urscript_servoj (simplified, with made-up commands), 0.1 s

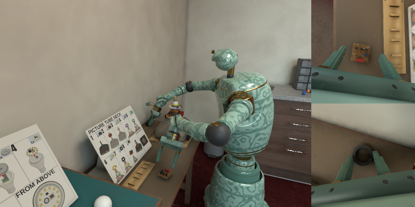R joints 90 46 -95 86 -132 59 20, 659 -258 21, 45 11 -89, 24 -97 0, 46. L joints 92 63 -95 123 91 -119 -15, 484 366 77, 24 44 -86, 88 -47 1, 80. Torso joints 199. Base. Camera 431 1243 665, 11 -95 -30, -99 -12 0
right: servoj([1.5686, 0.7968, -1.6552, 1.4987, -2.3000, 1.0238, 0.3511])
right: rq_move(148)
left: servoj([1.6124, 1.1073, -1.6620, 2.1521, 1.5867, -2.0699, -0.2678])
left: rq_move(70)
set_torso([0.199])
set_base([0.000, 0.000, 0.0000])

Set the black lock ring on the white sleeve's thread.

right: servoj([1.5659, 0.7942, -1.6562, 1.4927, -2.2943, 1.0218, 0.3453])
right: rq_move(171)
left: servoj([1.6054, 1.1132, -1.6644, 2.1269, 1.5887, -2.0670, -0.2474])
